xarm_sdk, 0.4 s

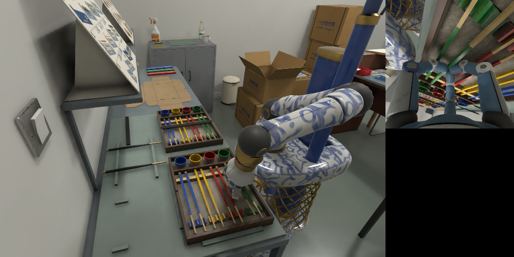R 353 265 38, -6 -31 -95, 100 1 -7, 3, tips 0 -14 133, 7 4 131, -5 4 132. Base. Camera 608 693 569, -21 -81 -54, -97 25 0
arm.set_servo_cartesian([353.3, 265.2, 38.3, -175.8, 17.8, 91.6])
arm.set_gripper_position(17)
arm.move_thumb(0.0, -13.8, 132.6)
arm.move_index(6.8, 4.4, 131.1)
arm.move_middle(-4.7, 4.3, 131.8)
base.move(0.0, 0.0, 0.0)

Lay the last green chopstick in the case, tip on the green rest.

arm.set_servo_cartesian([353.2, 265.6, 33.6, -175.8, 17.8, 91.6])
arm.set_gripper_position(0)
arm.move_thumb(1.0, -0.8, 122.6)
arm.move_index(-3.7, -2.2, 121.3)
arm.move_middle(-0.7, -8.7, 125.8)
